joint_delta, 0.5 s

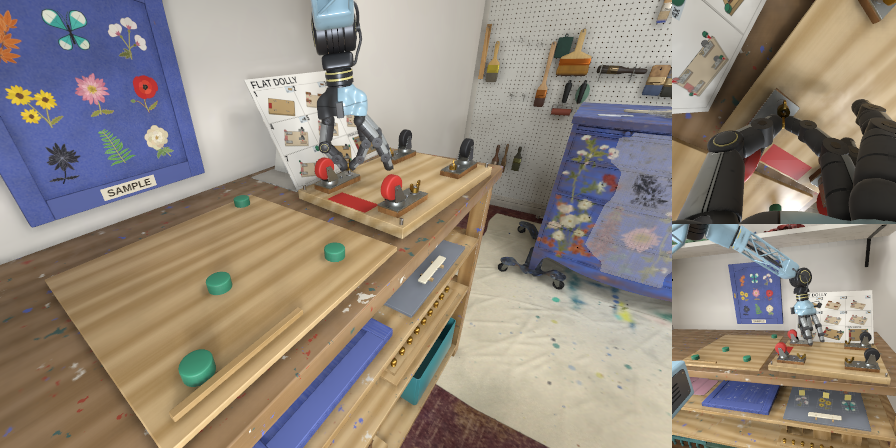R joints 0 57 -49 89 44 56 97, 686 -373 79, -5 -8 -100, -93 -37 8, 0, tips 0 -14 175, 30 97 175, 0 9 178, -30 96 176. Torso joints 498. Base. Camera 357 304 321, 42 -77 -48, -89 -46 -4

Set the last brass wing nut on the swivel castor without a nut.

R497510493498513502493500t500504499i500500500m500493498r500500500 B500500500
